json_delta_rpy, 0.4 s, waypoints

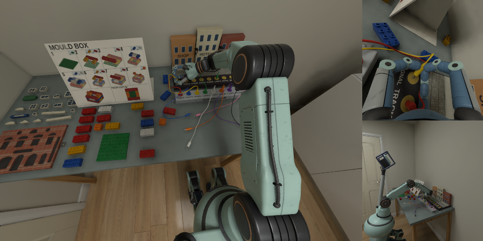R 629 172 55, 18 84 -50, 98 -14 12, 5, tips 0 -12 132, 6 7 131, -6 9 132. Base. Camera 51 202 552, 49 -6 -87, -12 -99 0

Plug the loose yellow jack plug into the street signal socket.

{"arm": {"position": {"x": -1.8, "y": -12.9, "z": -1.7}, "rotation": {"roll": -3.5, "pitch": 1.9, "yaw": -0.4}, "grip": 0.00, "thumb": {"thumb_x": 0.0, "thumb_y": 10.9, "thumb_z": -6.4}, "index": {"index_x": -8.6, "index_y": -9.1, "index_z": -7.9}, "middle": {"middle_x": 7.2, "middle_y": -9.8, "middle_z": -7.9}}, "base": {"forward": 0.0, "left": 0.1, "turn_left": 0.0}}
